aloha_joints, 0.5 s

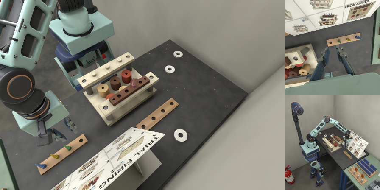R joints 5 44 -46 92 36 60 -61, 463 -316 129, 0 0 -100, -1 -100 0, 28. Torso joints 405. Base. Camera 751 -252 628, -38 39 -84, 69 73 3
[0.080, 0.771, -0.810, 1.605, 0.623, 1.040, -1.060, 0.20, 0.405, 0.000, 0.000, 0.000]

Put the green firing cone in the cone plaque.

[0.180, 0.853, -0.777, 1.540, 0.669, 1.018, -1.099, 0.20, 0.405, 0.000, 0.000, 0.000]
